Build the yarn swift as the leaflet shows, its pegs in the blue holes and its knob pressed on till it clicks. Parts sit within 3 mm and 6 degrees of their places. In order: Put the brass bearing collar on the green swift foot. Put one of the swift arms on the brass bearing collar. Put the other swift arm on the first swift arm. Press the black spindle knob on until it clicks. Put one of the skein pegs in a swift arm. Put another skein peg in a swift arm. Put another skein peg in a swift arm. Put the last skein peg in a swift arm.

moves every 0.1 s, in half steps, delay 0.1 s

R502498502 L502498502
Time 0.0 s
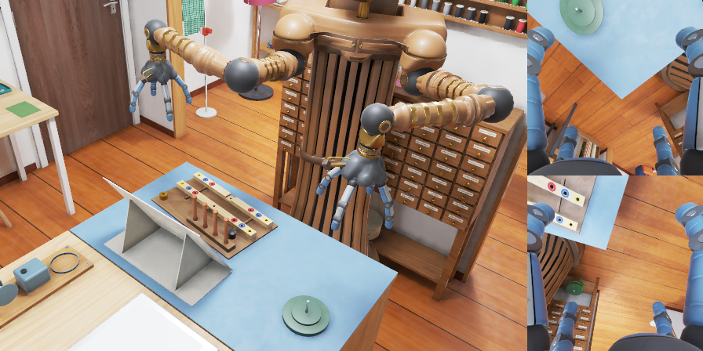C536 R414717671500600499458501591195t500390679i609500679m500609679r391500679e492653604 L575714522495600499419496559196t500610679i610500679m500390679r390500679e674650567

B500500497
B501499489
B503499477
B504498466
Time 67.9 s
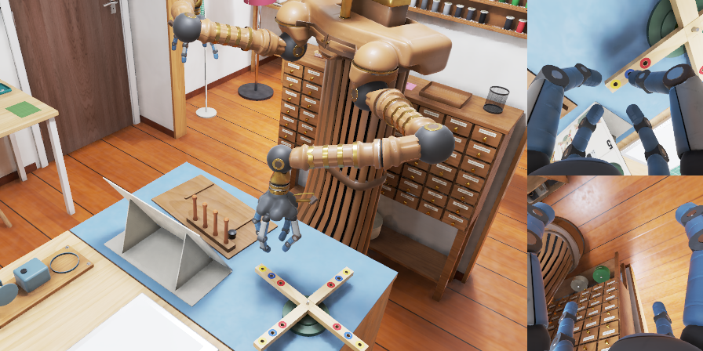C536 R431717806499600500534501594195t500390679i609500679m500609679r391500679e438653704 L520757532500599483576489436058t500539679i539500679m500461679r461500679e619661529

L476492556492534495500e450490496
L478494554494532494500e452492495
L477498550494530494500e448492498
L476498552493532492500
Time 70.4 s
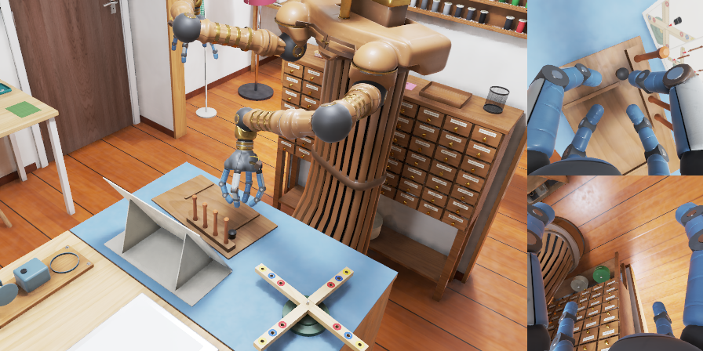C536 R431717807499600499534501594195t500390679i609500679m500609679r391500679e438653704 L494762584497591458468459415058t500539679i539500679m500461679r461500679e555656539

hold
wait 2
Lt500496500i500500501m500501501r501500501
Lt500482500i499498505m500501505r501499505
Lt500458495i495497507m500505507r505498507
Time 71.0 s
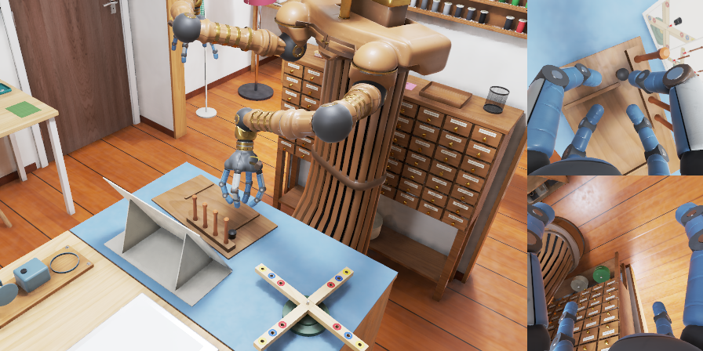C536 R431717807499600499534501594195t500390679i609500679m500609679r391500679e438653704 L494762584497591458468459415055t500536679i539500679m500461680r461500680e555656539

Lt500442483i493495509m499507508r507497508
Lt500451479m499507505r507498505
Lt500473484
Lt500489492m500503501r503499501
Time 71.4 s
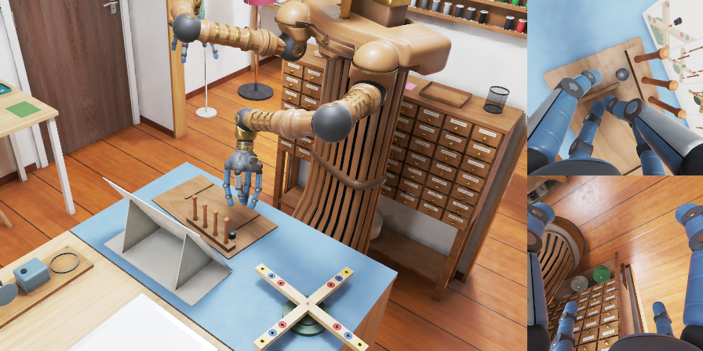C536 R431717807499600499534501594195t500390679i609500679m500609679r391500679e438653704 L494762584497591458468459415000t500476663i535495690m499466689r466497689e555656539

Lt500498498i497500499m500503499r503500499
Lt500502501i493502491m500508491r514501489
Lt500513510i494503472m501509471r506502471
Lt500526517i500504451m501502452r495503452
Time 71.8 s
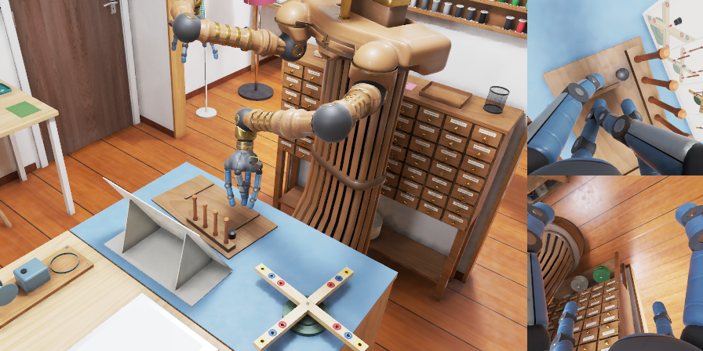C536 R431717807499600499534501594195t500390679i609500679m500609679r391500679e438653704 L494762584497591458468459415000t500473662i525496684m499471685r478497683e555656539

Lt500521514i511503453m501495451r487502459
Lt500522514i512502475m501502462r488501476
Lt500504501m500497485r493500493
Lt500507503i504500497m500497496r495500496
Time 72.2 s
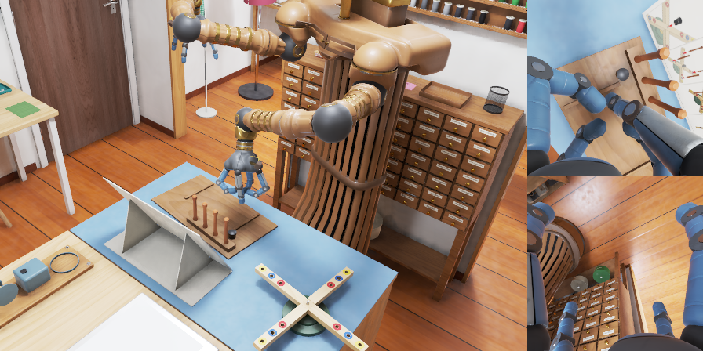C536 R431717807499600499534501594195t500390679i609500679m500609679r391500679e438653704 L494762584497591458468459415007t500495676i531500635m500468634r469500637e555656539

Lt500505503r497500496
L498508496
L485524491
L475538486
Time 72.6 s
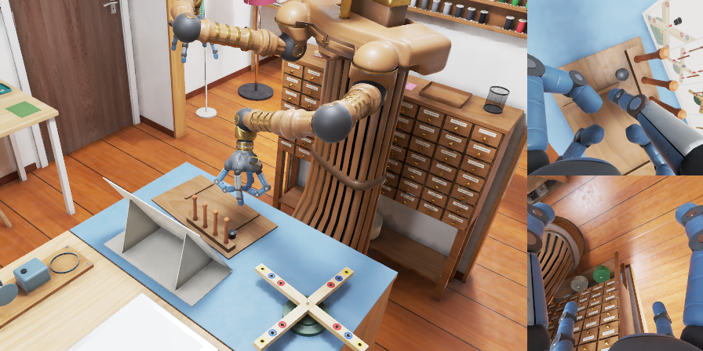C536 R431717807499600499534501594195t500390679i609500679m500609679r391500679e438653704 L493764583497591458468459415015t500500679i534500632m500466632r466500632e554658539

L467546482e478532504
L467550482e476534506
L467550482e480536503
L471544484e486536501
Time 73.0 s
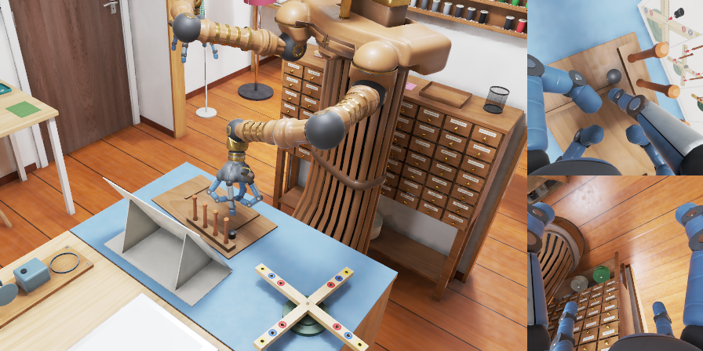C536 R431717807499600500534501594195t500390679i609500679m500609679r391500679e438653704 L486774580498591458468459414015t500500679i534500632m500466632r466500632e549665540

L477534486e490528501
L487522491e490520503
Le494508502
hold
